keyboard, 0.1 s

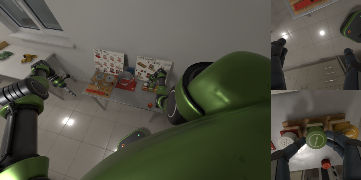R 195 891 595, 5 100 -2, 96 -5 -28, 41, tips 0 -29 145, 12 28 147, -12 29 146. L -563 661 389, -2 100 3, 77 4 -63, 126, tips 0 75 145, 12 -74 147, -12 -74 147. Base. Camera 1802, 0 86 51, 100 0 0

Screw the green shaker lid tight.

R> r1 e5 x15
